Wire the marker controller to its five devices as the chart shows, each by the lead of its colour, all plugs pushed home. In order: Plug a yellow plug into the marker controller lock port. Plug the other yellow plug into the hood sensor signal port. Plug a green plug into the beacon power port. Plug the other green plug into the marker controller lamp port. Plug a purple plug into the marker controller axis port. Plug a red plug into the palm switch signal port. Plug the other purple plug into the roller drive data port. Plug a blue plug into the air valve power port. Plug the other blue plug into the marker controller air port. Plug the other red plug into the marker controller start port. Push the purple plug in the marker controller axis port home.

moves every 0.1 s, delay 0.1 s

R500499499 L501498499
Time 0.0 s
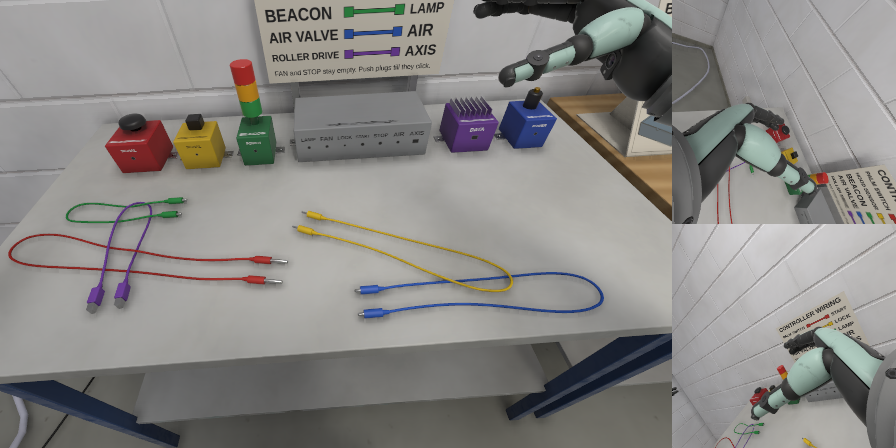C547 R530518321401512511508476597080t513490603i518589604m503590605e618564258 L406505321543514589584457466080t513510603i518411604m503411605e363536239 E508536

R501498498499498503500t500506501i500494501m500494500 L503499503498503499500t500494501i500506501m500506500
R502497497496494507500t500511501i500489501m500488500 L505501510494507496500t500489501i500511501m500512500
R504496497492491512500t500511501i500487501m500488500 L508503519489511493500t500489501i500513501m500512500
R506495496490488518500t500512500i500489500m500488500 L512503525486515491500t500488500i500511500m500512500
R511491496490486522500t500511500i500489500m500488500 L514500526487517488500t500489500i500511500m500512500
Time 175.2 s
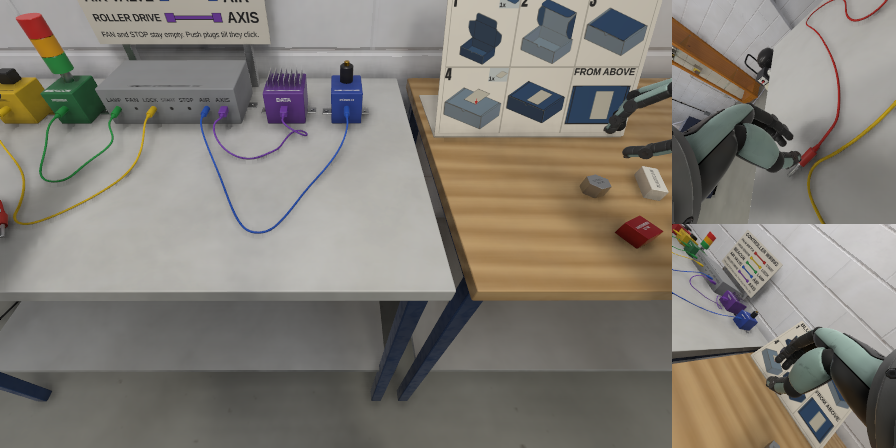C549 R586551333479588543463452579021t513523604i518557606m504556605e626570244 L355588340500600500587500550016t513475604i518446605m504446605e383542277 E500534

L501514499t499500500i500501500m499500500
L501507498t500496499i500503499m500501500
Lt500495499i500504499m500502500
Lt500501501i500498501m500500501
Lt499503501i500497501
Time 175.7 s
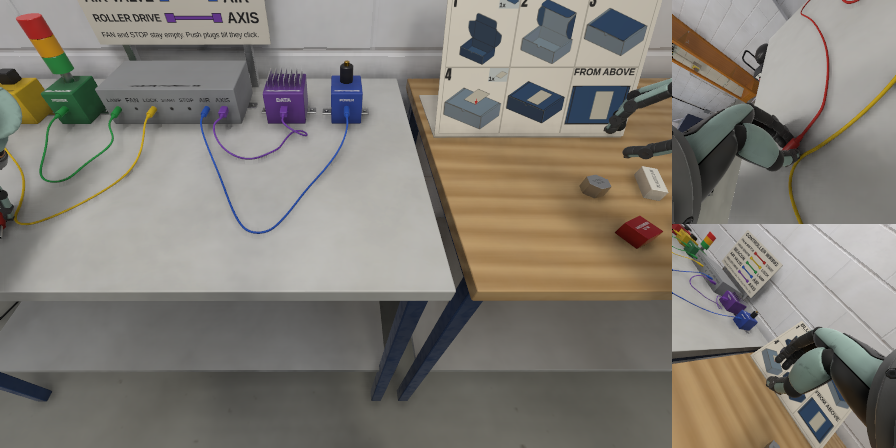C549 R586551333479588543463452579021t513523604i518557606m504556605e626570244 L355595341500600500586500550011t513472604i518449605m504447605e384545278 E500534

Lm500502501
Lt500502500i500499500m500505500
Lm500505500
L500500499m500505500
hold
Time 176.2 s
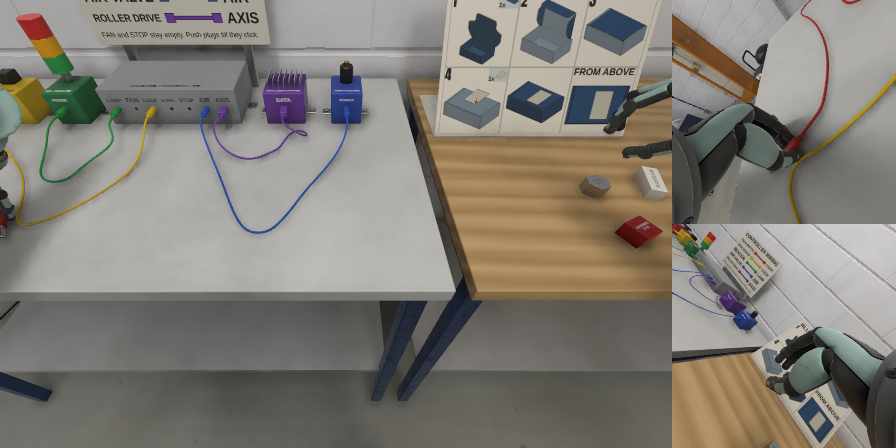C549 R586551333479588543463452579021t513523604i518557606m504556605e626571244 L355595341500600500586500550012t513474604i518448605m503451605e384545278 E500534

Lt500496499i500502499m500501499
Lt501490498i500505499m500502499
Lt501487496i500507498m500503498
hold
Li499506498
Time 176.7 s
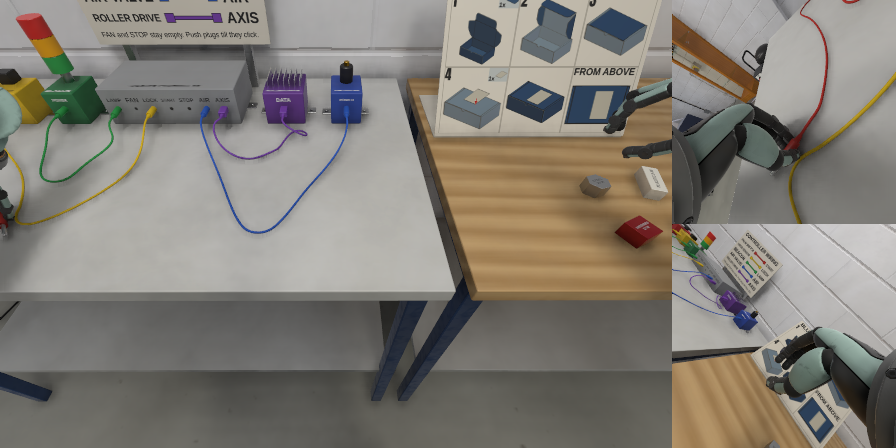C549 R586551333479588543463452579021t513523604i518557606m504556605e626570244 L355595341500600500586500550009t513472604i518450605m503452605e384545278 E500534

hold
hold
L500487499
L502474498500502500500
L509471498500509500500
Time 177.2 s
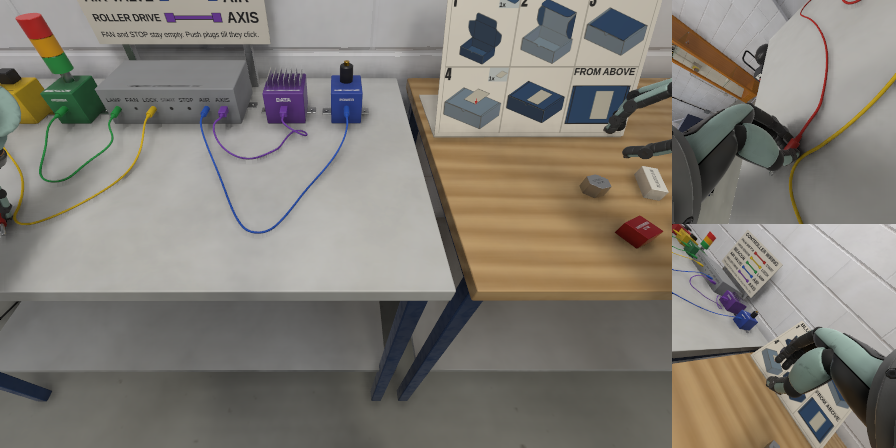C549 R586551333479588543463452579021t513523604i518557606m504556605e626570244 L355593341500600500586500550008t513472604i517450605m503452605e384544278 E500534

L516474498500517500500
L521480498500522500500
L523487498500524500500
L523491498500524500500
L523491498500525499500
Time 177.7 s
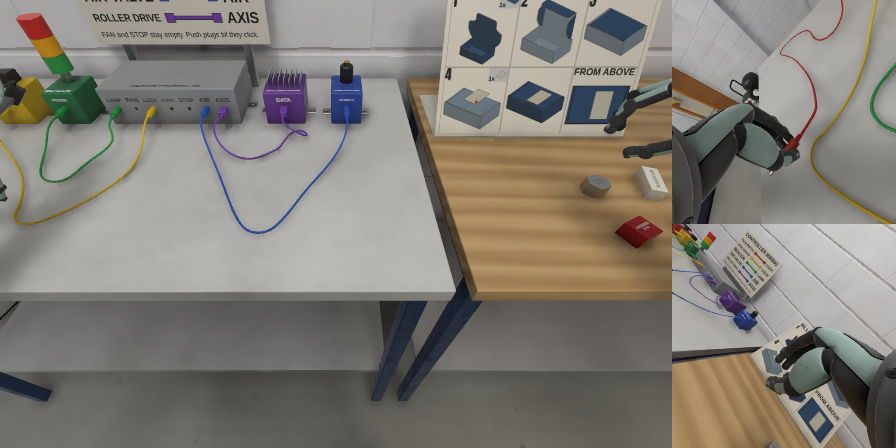C549 R586551333479588543463452579021t513523604i518557606m504556605e626570244 L364582341499600500598501520008t513472604i517450605m503452605e378538270 E500534

L523490498500525499500
L521490498500523500500
L512494499499514500500
L504497499
L501499499500500499500
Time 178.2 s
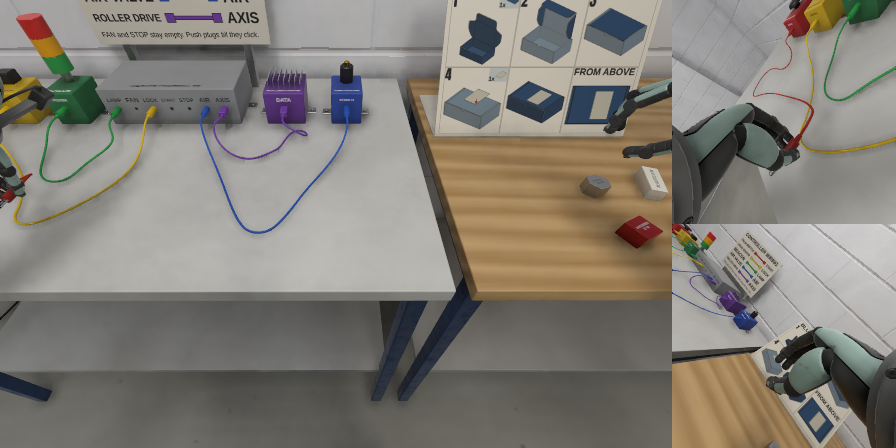C549 R586551333479588543463452579021t513523604i518557606m504556605e626570244 L375578340499600500598501480008t513472604i517450605m503452605e374536264 E500534

hold
hold
B504504500
B510512500
B518521500
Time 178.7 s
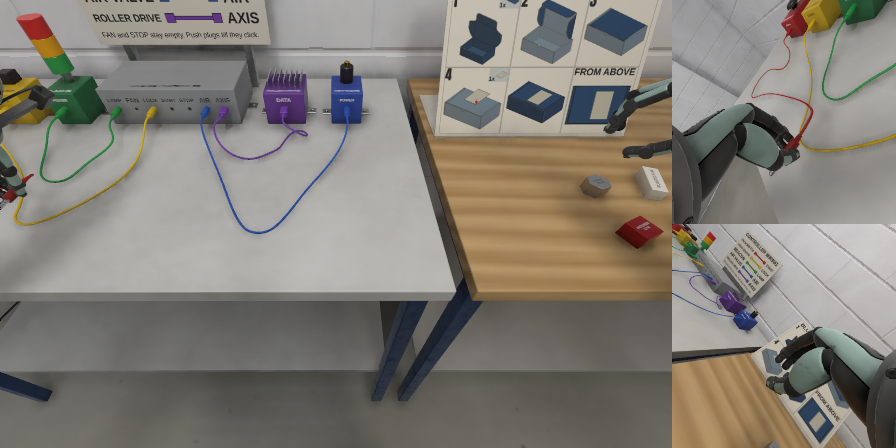C549 R586551333479588543463452579021t513523604i518557606m504556605e625571245 L375578340500600500598500480008t513472604i517450605m503452605e373536264 E500534

B525530500
B530537500
B535542500
B539546500
L500498499 B541548500
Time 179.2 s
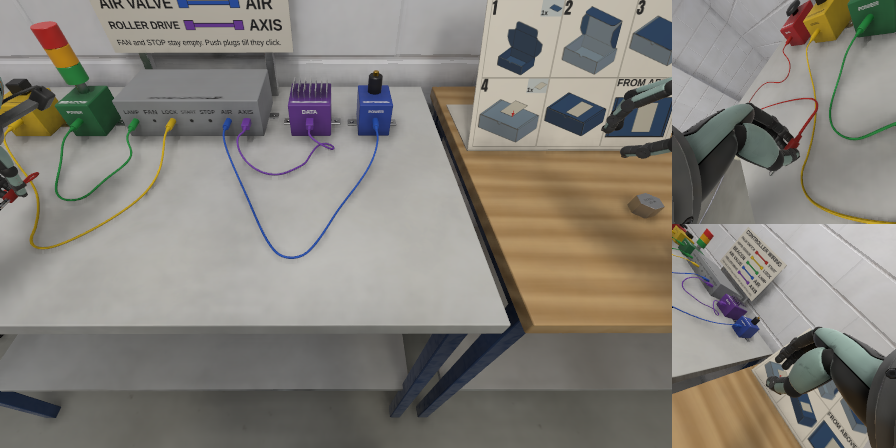C549 R585551333479588543463452579021t513523604i518557606m504556605e623570247 L375579340500600500598500480008t513472604i517450605m503452605e371536266 E500534

B541549501
B541549501
B539547500
B536543500
B531537500
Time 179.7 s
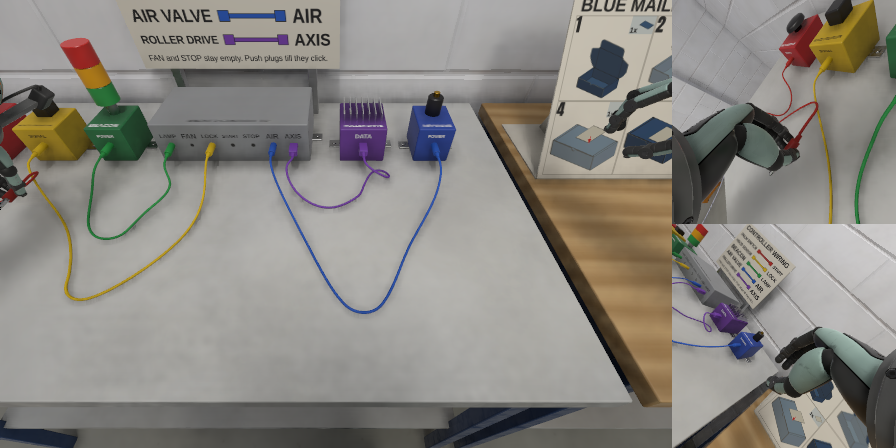C549 R586551333480588543463452579021t513523604i518557606m504556605e626570243 L375579340500600500598500480008t513472604i517450605m503452605e374536263 E500534

B525530500
B518522500
B511513500
hold
hold
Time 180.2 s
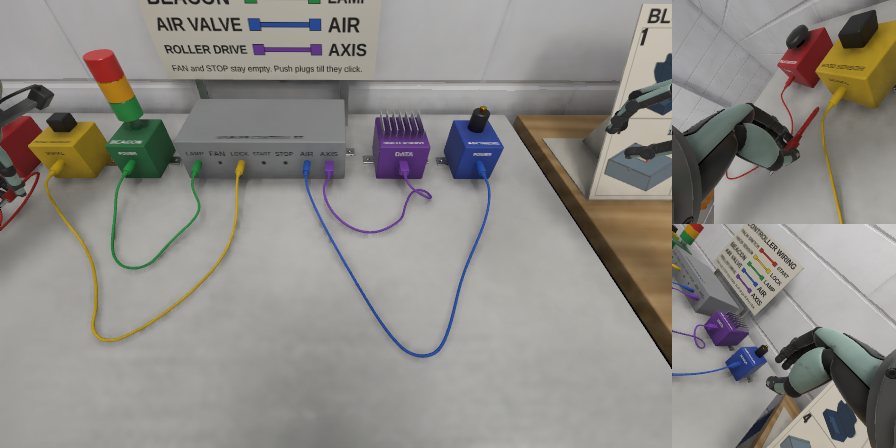C549 R586551332480588543462452580021t513523604i518557606m504556605e627570243 L376579340500600500598500480008t513472604i517450605m503452605e375536263 E500534

hold
hold
hold
hold
hold
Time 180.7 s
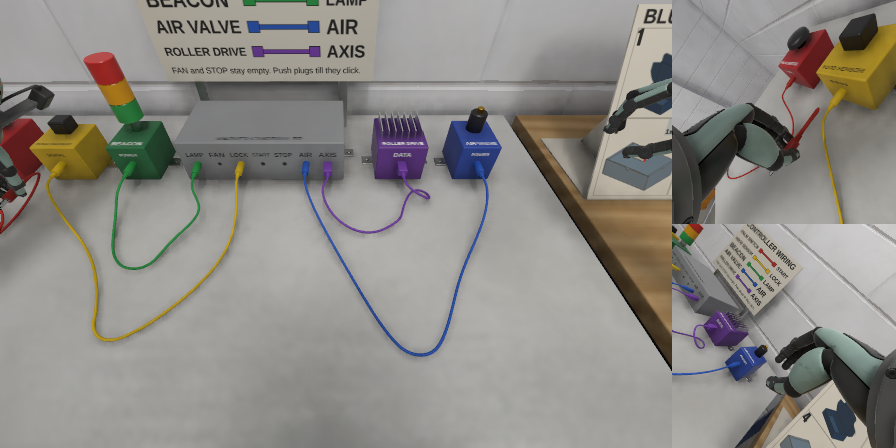C549 R586551333479588543463452579021t513523604i518557606m504556605e626570244 L375578340500600500598500480008t513472604i517450605m503452605e374536264 E500534

hold
L513498499500512500500
L525499500500523500500
L528499499500527500500
L529499499500528500500
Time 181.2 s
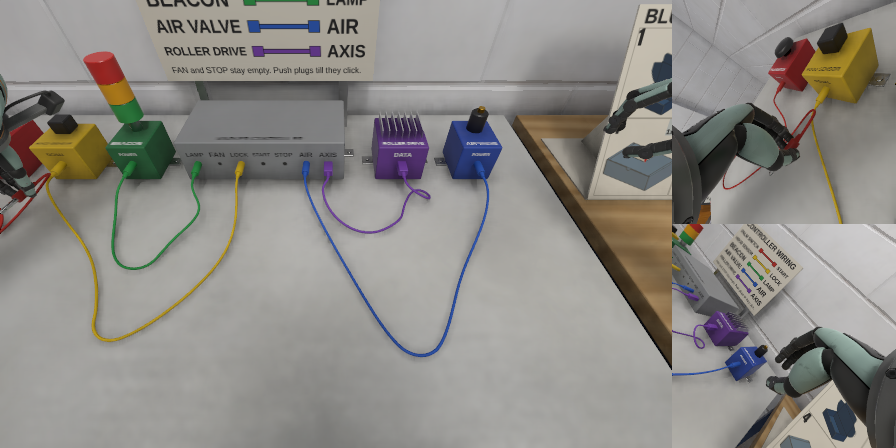C549 R586551333479588543463452579021t513523604i518557606m504556605e626570244 L380578340500600500593500463008t513472604i517450605m503452605e373536262 E500534

L529499500500527500500
L529499500500527499500
L529499500500527499500
L529499500501528499500
L529499500500528499500
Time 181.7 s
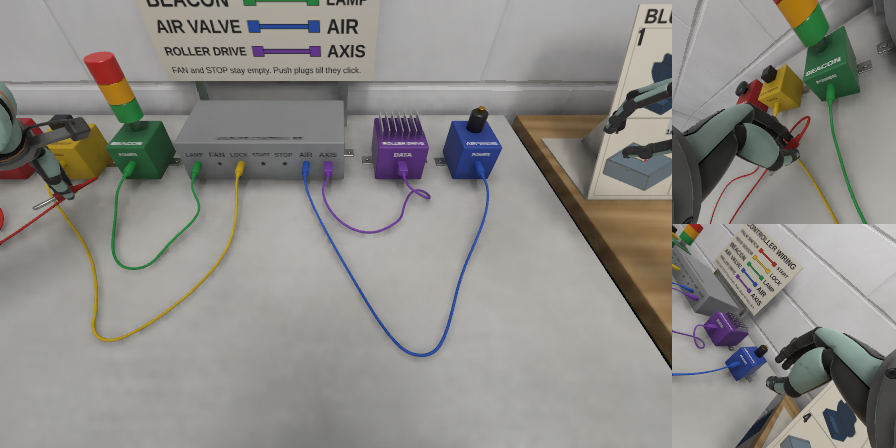C549 R586551333479588543463452579021t513523604i518557606m504556605e626570244 L396579341499600500562500422008t513472604i517450605m503452605e371537259 E500534

L529498500500527499500
L529499500500527499500
L529499500500528499500
L529499500500528499500
L529499500500527500500
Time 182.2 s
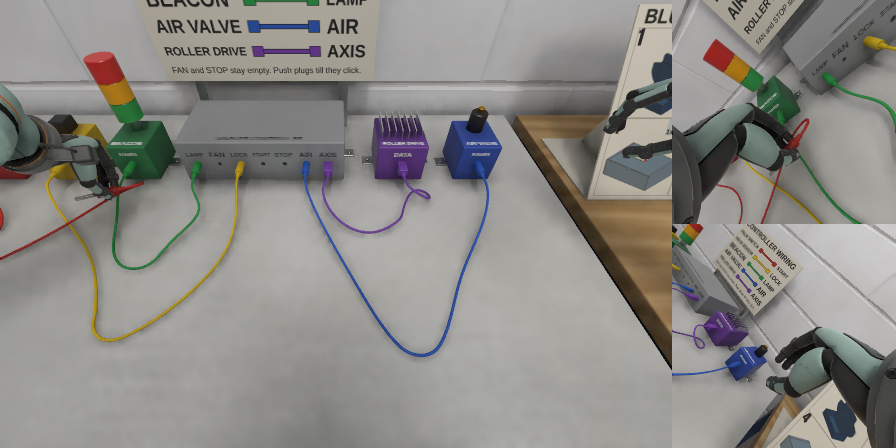C549 R586551333479588543463452579021t513523604i518557606m504556605e626570244 L412579341499600500514500401008t513472604i517450605m503452605e370539258 E500534

L529499500500527500500
L529499500500527499500
L529499500500527499500
L529499500500528499500
L528499500500528499500
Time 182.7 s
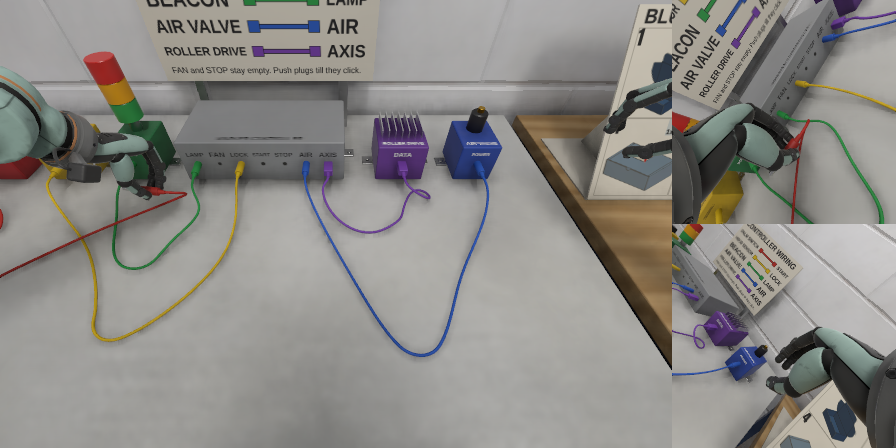C549 R586551333479588543463452579021t513523604i518557606m504556605e626570244 L429579342499600500463500407008t513472604i517450605m503452605e373544264 E500534

L529499500500527499500
L529499500501527500500
L528499500501527500500
L529499499500527500500
L529499499500527500500
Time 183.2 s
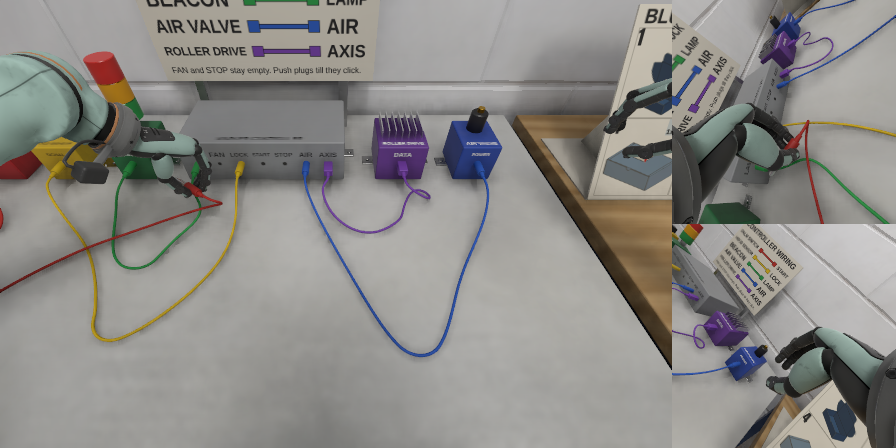C549 R586551333479588543463452579021t513523604i518557606m504556605e626570244 L445580342500600500422500438008t513472604i517450605m503452605e380551274 E500534

L528498500500527500500
L528499501500527500500
L528502503500527500500
L526506507500524500500
L517510514500515500500
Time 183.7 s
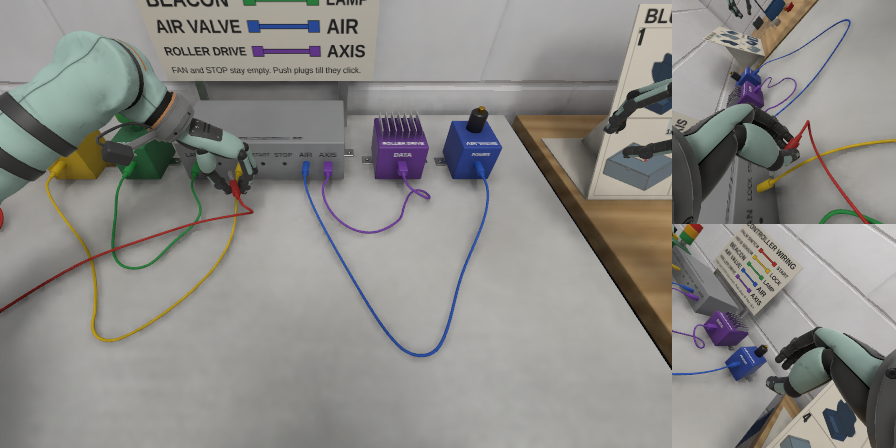C549 R586551333479588543463452579021t513523604i518557606m504556605e626570244 L460580343500600500401500486008t513472604i517450605m503452605e394555286 E500534

L507513518501507500500
L501511518
L498505515
L498501508
L499500502
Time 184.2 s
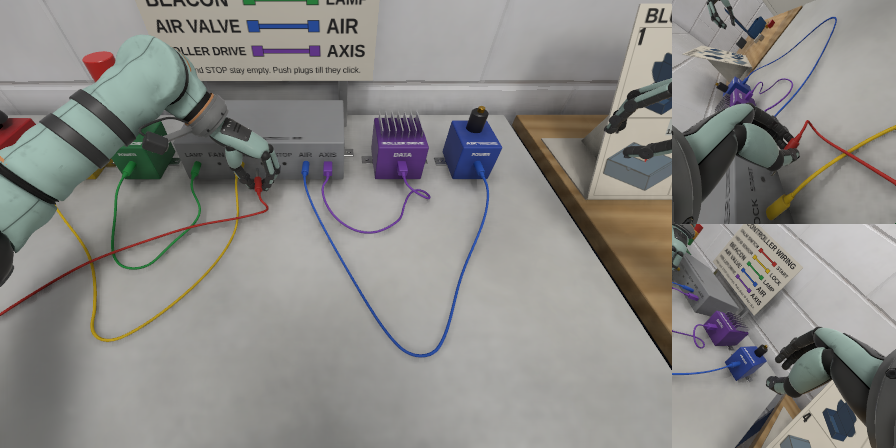C549 R586551333479588543463452579021t513523604i518557606m504556605e626570244 L465586352500600500400500501008t513472604i517450605m503452605e406557293 E500534

hold
L499498499
hold
hold
L498498499
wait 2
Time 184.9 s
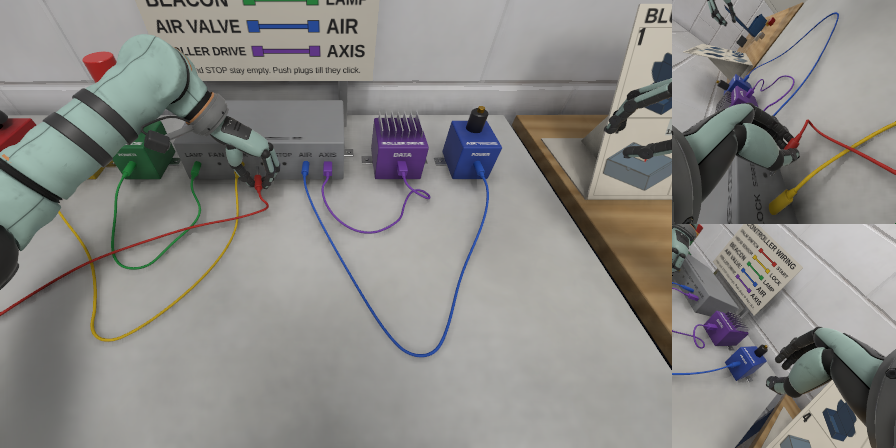C549 R586551333479588543463452579021t513523604i518557606m504556605e626570244 L465586353500600500400500500008t513472604i517450605m503452605e407557294 E500534

hold
L509498487500509500500
L519499475500517500500
L522501472499518500500
L521503474499517500500
L513508483500512500500
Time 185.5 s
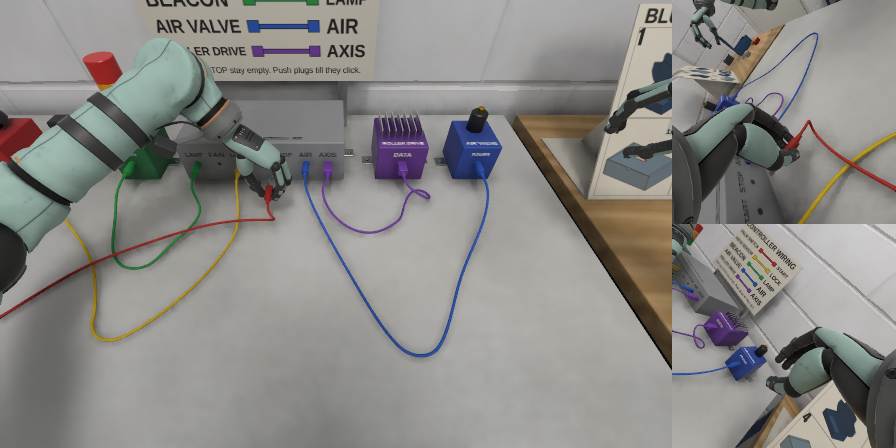C549 R586551333479588543463452579021t513523604i518557606m504556605e626570244 L472587345500600500402500520008t513472604i517450605m503452605e409558294 E500534

L505513492
L501515497
L499514499t500492498i500505499
L498508499t500497500i500502500m500501500
L499502499t500501500i500499500m500499500
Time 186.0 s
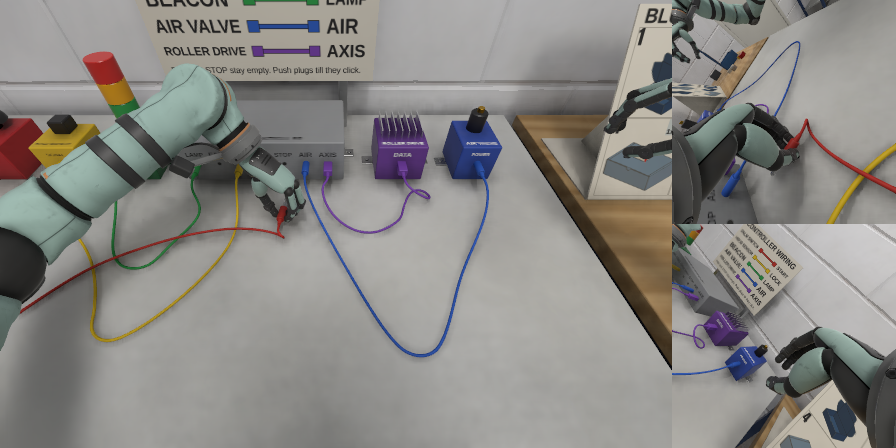C549 R586551333479588543463452579021t513523604i518557606m504556605e626570244 L475594341500600500405500530008t513472604i517450605m503452605e410563294 E500534

Lt500501500i500498500m500499500
Lt500501499i500498499m500498499
Lt500501500i500498500
Lt500501500i500499500
hold
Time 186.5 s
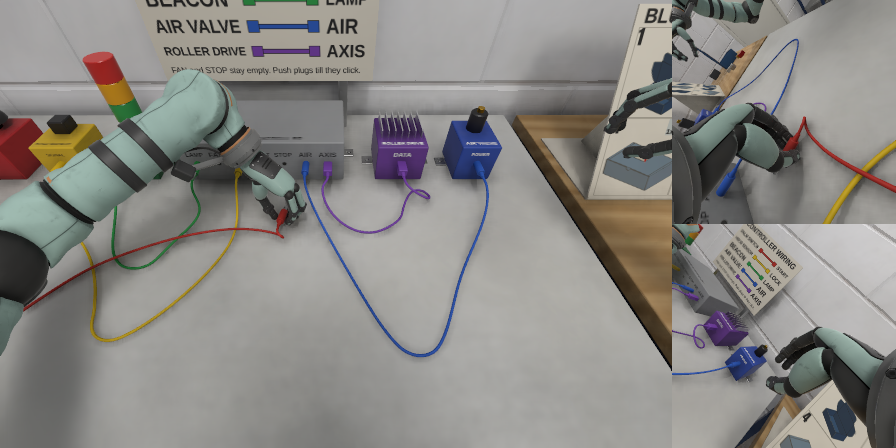C549 R586551333479588543463452579021t513523604i518557606m504556605e626570244 L475595341500600500405500530012t513474604i517448604m503450605e410563294 E500534

Lm500496500
L499499498i500499500
L499500498t500499501i500501501m500502501
Lt500497501i500503501
Lt500496500i500504500
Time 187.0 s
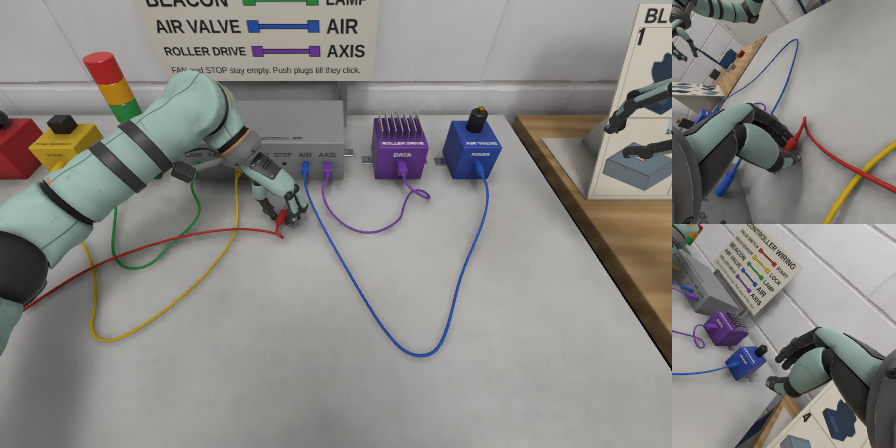C549 R586551333479588543463452579021t513523604i518557606m504556605e626570244 L475595341500600500405500530015t513475604i517447605m503447605e410563294 E500534

Lt500494500i500506500m500506500
Lt500499500i500506500m500506500
Lt500497499i500502499m500501499
Lt500491497i500504498m501501498
Lt501485495i500505497m501501498
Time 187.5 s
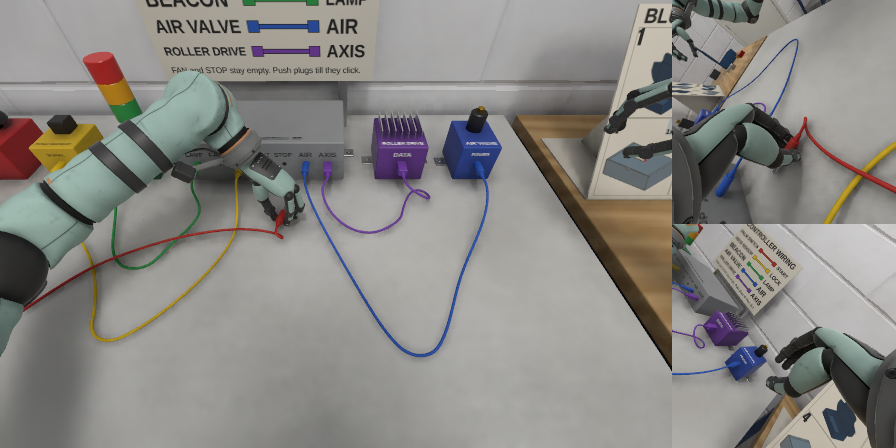C549 R586551333479588543463452579021t513523604i518557606m504556605e626570244 L475595341500600500405500530009t513474605i517452606m503453606e410563294 E500534

Li500507497m500503498
Li500508497m500505498
hold
hold
L499486499
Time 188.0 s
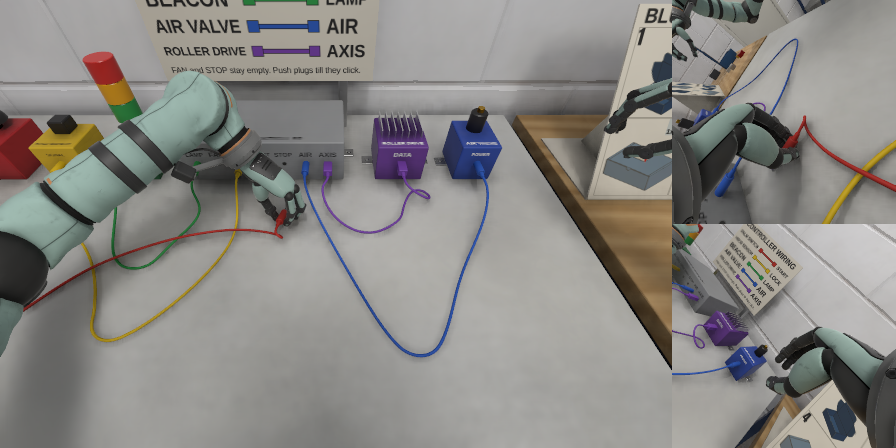C549 R586551333479588543463452579021t513523604i518557606m504556605e626570244 L475595341500600500405500530007t513471604i518451605m503451605e410563294 E500534

L497473499500499500500
L489469500500492500500
L482472503500485499500
L477482508500482499500
L477493513500482500500
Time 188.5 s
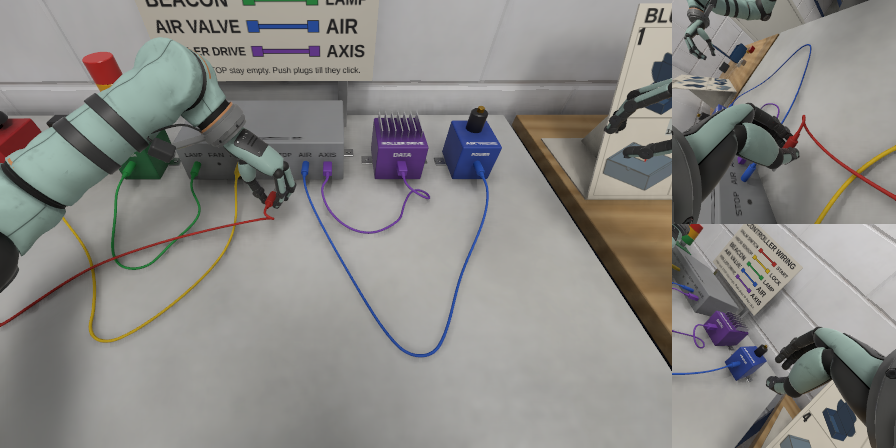C549 R586551333479588543463452579021t513523604i518557606m504556605e626570244 L471584341500600500402500518007t513471604i518451605m503451605e405557293 E500534

L485504517500489500500
L494510519500496500500
L499509517
L500504514
L500501507
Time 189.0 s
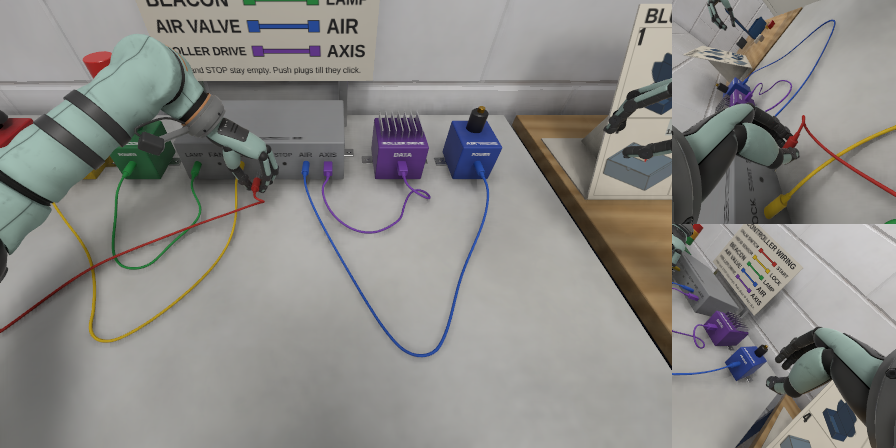C549 R586551333479588543463452579021t513523604i518557606m504556605e626570244 L465586351500600499400500501007t513471604i518451605m503451605e405557293 E500534

hold
hold
hold
L507498489
L516499479
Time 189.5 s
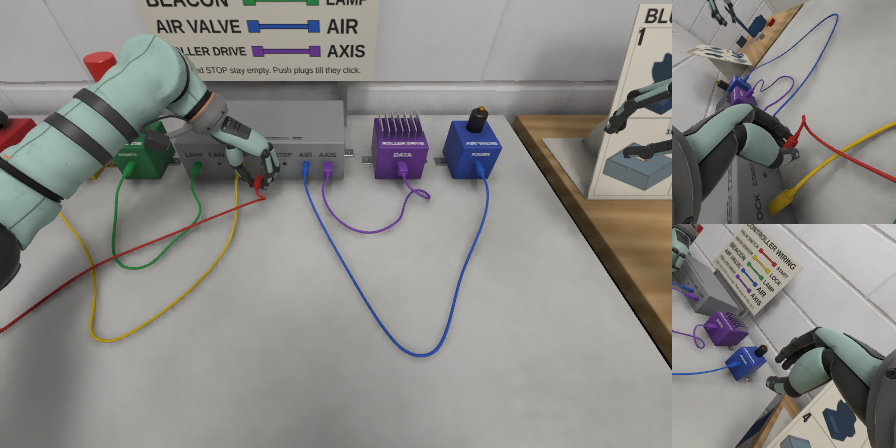C549 R586551333479588543463452579021t513523604i518557606m504556605e626570244 L465586353500600500400500501007t513471604i518451605m503451605e407557294 E500534

L516503478
L513507483
L507510490500500499500
L502512496t502488496
L499512499
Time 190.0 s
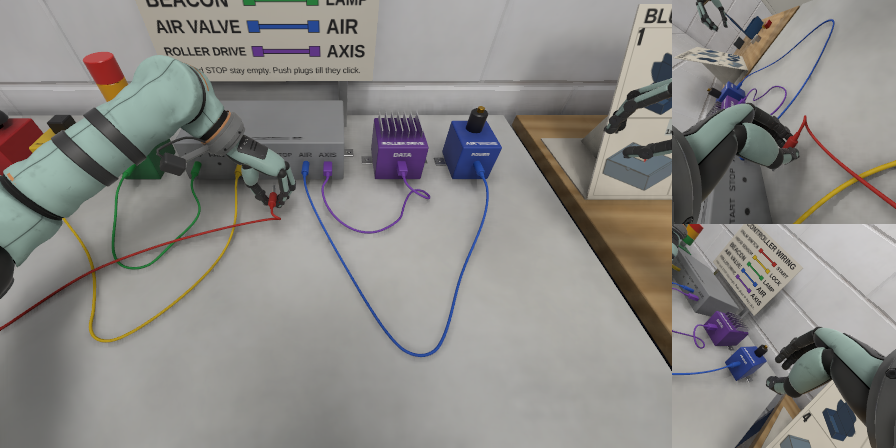C549 R586551333479588543463452579021t513523604i518557606m504556605e626570244 L472589344500600500400500501007t513471604i518451605m503451605e404561292 E500534

L499512499t502491497i499506498m500504498
Lt500497499i500502499m500501499
L499501499t499500500i500499500m500499500
Lt499501500m500498500
Lt500502500i500498500m500498500
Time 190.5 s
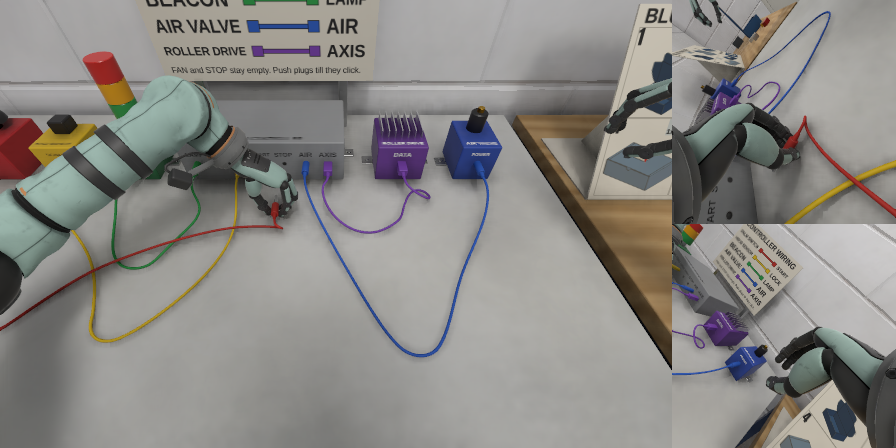C549 R586551333479588543463452579021t513523604i518557606m504556605e626570244 L472595344500600500400500501009t513472605i518451605m503451605e404564291 E500534

Lt500502500i500498500m500497500
Lt500503500i500497500m500497500
hold
Lt500501500i500498500m500498500
hold
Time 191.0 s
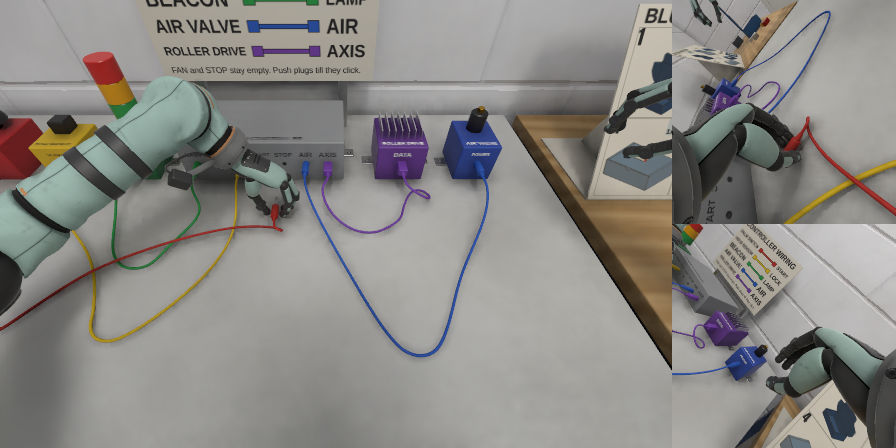C549 R586551333479588543463452579021t513523604i518557606m504556605e626570244 L472595344500600500400500501016t513476605i518447605m503447605e404564291 E500534

hold
L499499498i499499500
L499500497t500496500i499502500m500503500
Lt500494500i500505500m500505500
L500499498i500505500m500505500
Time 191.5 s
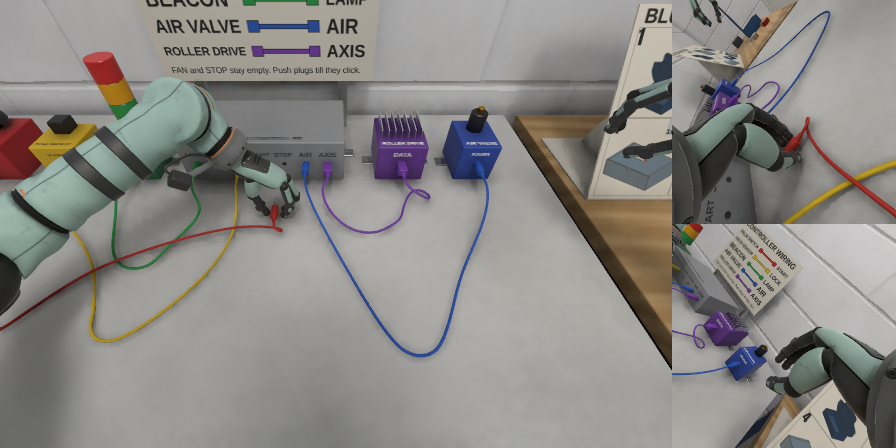C549 R586551333479588543463452579021t513523604i518557606m504556605e626570244 L472595344500600500400500501016t513475605i518446605m503446605e404564291 E500534

Lt500495500i500505500m500505500
Lt500497499i500501499m500501499
L499499499t501492498i500504499m500501499
Lt501488495i499506497m500503498
Lt501487495i499508497
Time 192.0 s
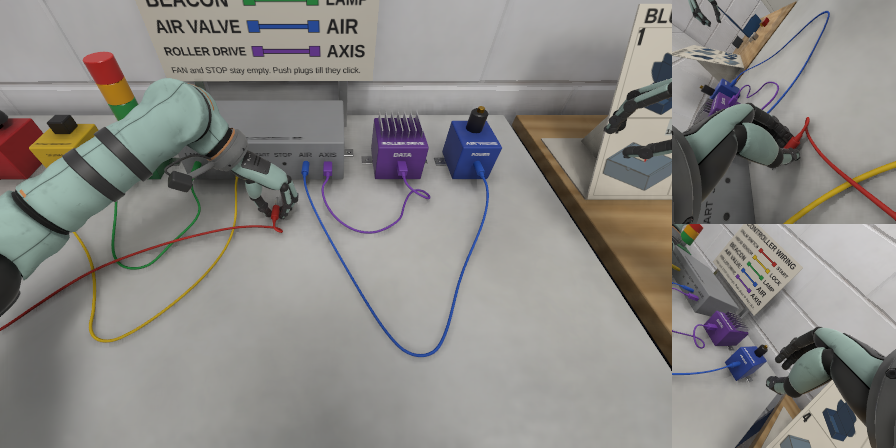C549 R586551333479588543463452579021t513523604i518557606m504556605e626570244 L472595344500600500400500501009t513472605i518450605m503450605e404564291 E500534

Lt501487495i499509497m501505498
Lt501488496
hold
hold
L499487499
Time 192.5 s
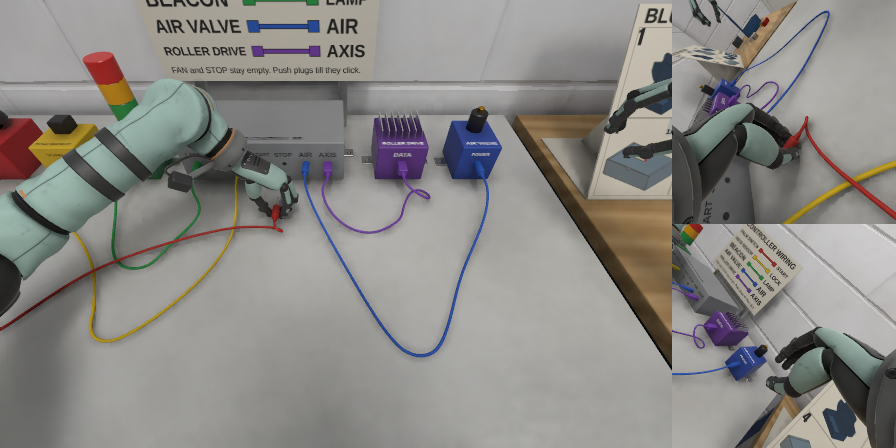C549 R586551333479588543463452579021t513523604i518557606m504556605e626570244 L472595344500600500400500501008t513470604i517450605m504450605e404564290 E500534

L498476500
L494476503
L489481508
L485490512
L484497514
